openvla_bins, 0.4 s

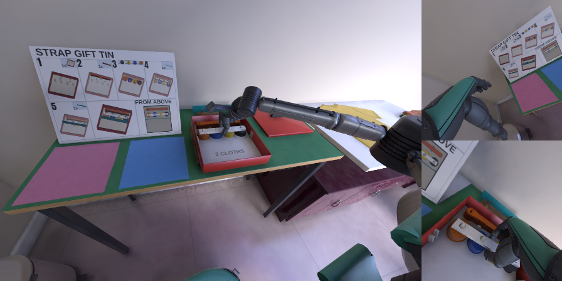R 49 -47 587, -10 68 73, -21 -73 65, 13, tips 14 28 124, 15 67 126, 6 45 63, -10 42 56, -22 42 51. L -442 -76 91, -9 72 69, 37 67 -65, 96, tips 15 12 123, 21 -106 124, 4 -106 125, -13 -107 122, -28 -104 102. Base. Head -22 30. Camera 397, 9 -72 -68

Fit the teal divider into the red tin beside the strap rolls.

128 127 127 128 128 128 43 129 126 128 128 128 128 128 128 133 129 126 133 128 127 132 128 128 128 128 128 128 255 128 128 128 128 128 128 128 128 128 128 128 128 128 128 128 128 128 128 128 128
